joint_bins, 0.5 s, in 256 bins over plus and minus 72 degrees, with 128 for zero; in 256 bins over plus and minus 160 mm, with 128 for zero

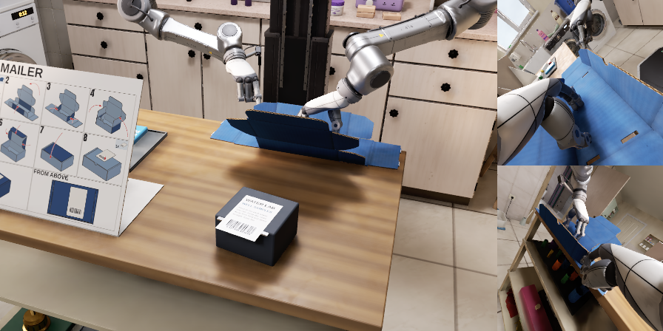R joints 20 42 -87 117 -36 -53 81, 385 -32 814, 27 18 -95, 78 53 32, 0, tips 28 88 98, 25 117 133, 5 44 69, -10 43 72. L joints 36 54 -62 106 81 -44 -50, 538 185 819, 13 -2 -99, 4 100 -2, 56, tips 13 -15 134, 25 -87 135, 7 -87 135, -11 -43 71. Torso joints 822. Base. Camera 1655 338 1410, -82 -24 -51, -29 96 1

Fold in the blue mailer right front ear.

166 129 118 134 188 129 107 0 128 128 128 129 128 128 128 128 128 128 128 128 128 128 128 128 128 128 128 150 128 128 128 128 128 128 128 128 128 128 128 128 127 128 128 128
